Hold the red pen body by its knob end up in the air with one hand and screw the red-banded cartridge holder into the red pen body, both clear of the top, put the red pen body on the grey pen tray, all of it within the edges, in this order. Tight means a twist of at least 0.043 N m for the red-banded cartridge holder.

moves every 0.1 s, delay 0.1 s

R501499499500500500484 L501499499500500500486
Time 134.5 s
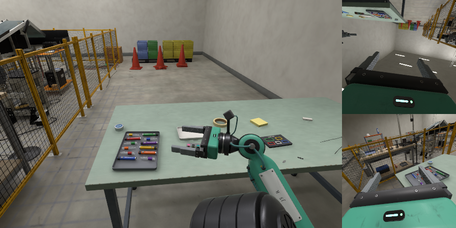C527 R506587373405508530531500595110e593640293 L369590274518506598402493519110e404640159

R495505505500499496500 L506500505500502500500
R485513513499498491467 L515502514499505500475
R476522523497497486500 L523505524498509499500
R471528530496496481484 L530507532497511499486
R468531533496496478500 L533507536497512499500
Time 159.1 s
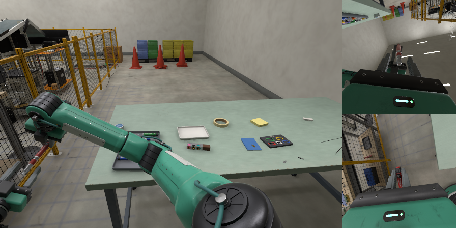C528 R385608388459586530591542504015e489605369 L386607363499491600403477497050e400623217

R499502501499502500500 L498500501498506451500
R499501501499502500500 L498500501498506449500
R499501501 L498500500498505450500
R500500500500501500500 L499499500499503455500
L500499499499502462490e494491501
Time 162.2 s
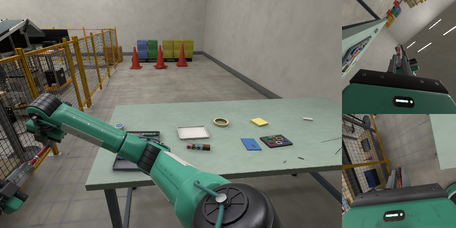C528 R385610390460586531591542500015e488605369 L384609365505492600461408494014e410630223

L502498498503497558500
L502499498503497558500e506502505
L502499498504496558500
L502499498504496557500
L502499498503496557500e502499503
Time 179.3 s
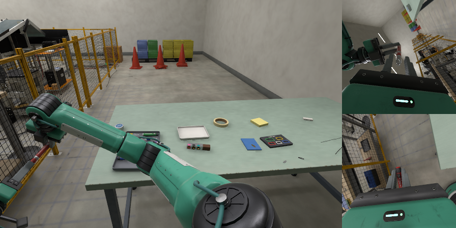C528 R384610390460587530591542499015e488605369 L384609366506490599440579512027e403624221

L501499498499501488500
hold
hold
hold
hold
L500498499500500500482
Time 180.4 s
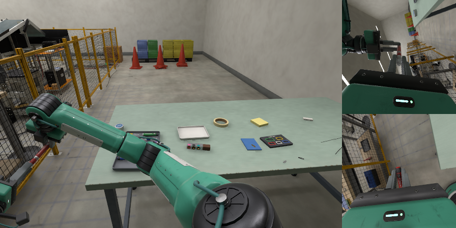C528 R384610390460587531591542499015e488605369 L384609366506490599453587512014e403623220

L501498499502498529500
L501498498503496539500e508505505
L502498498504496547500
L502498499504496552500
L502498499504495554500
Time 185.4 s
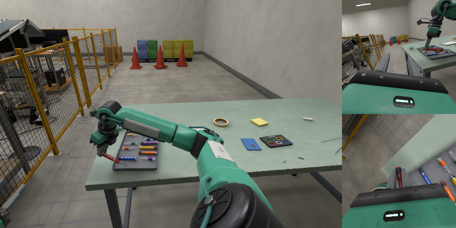C528 R431632403470595503533507594015e537597379 L383611348506490599594534497050e415641211

R528511506503480494500
R524508506503483495500
R519507504503487496500
R514505502502490497500
R508502501
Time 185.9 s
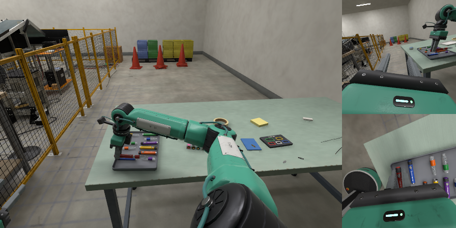C528 R444638406479598500502500600015e545593379 L382611348506490599594533497050e415641211

hold
hold
hold
hold
R501510498
R501520499500499500500
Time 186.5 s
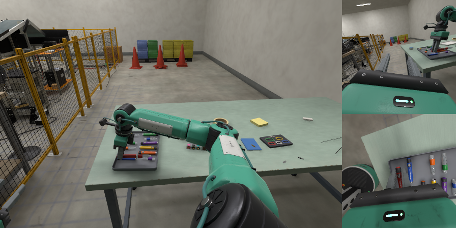C528 R445639407479598500499500600015e546593379 L382611348506490599594533497050e415641211

R501522499
R501518499
R502513499
R501508499501500500500
R501503498
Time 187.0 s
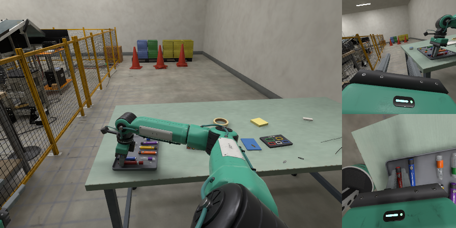C528 R446649407479598500498500600015e546596378 L382611348506490599594533497050e415641211

hold
R501500499
hold
R500500499500500500510
hold
hold
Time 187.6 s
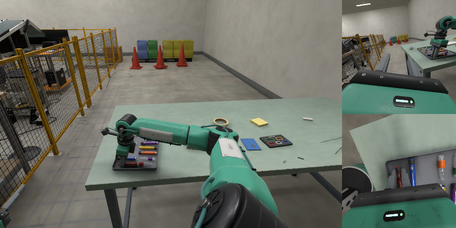C528 R446650407479598500498500600025e546596378 L382611349506490599594533497050e415641211

R501498499
R501495499
R502484499
R504472498
R507462497
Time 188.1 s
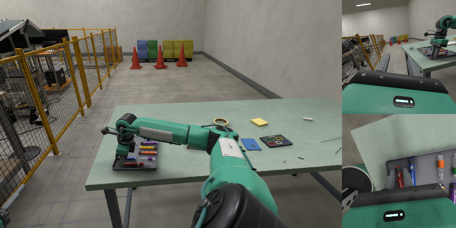C528 R446646407479598500498500600025e547594379 L382611348506490599594533497050e415641211

R508457494
R510458489
R512463483500500500526
R514470479
R514476479
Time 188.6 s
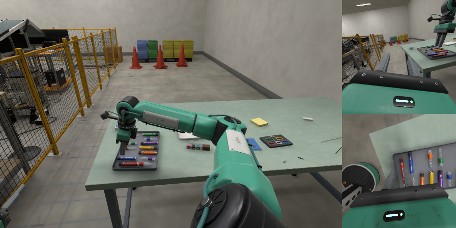C528 R451625402479598501498499600035e554584379 L382611348506490599594533497050e415641211

R512481480
R510484483
R506490490
R502496496
hold
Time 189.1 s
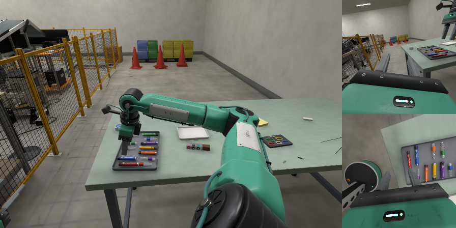C528 R456618394479598500498499600051e558578379 L382611349506490599594533497050e415641212

hold
hold
hold
hold
hold
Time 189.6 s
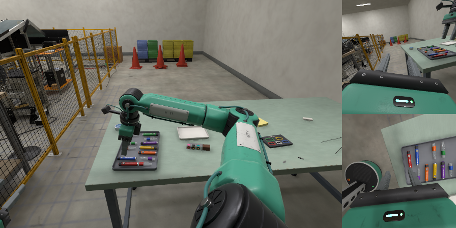C528 R456618394479598500498499600051e558578379 L382611348506490599594534497050e415641211

hold
hold
hold
hold
hold
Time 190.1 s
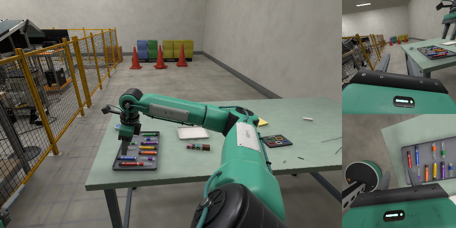C528 R456618394479598500498499600051e558578379 L382611348506490599594533497050e415641211

done
